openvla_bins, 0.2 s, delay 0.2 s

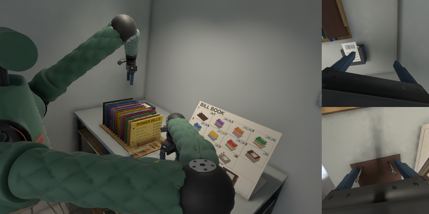R 44 261 945, -11 93 36, 69 -20 70, 105. L -226 -191 1464, -11 93 36, -33 -37 87, 110. Base. Camera 605, 10 -93 -36

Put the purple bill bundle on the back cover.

129 116 124 128 128 128 244 128 128 128 128 128 128 255 128 128 128
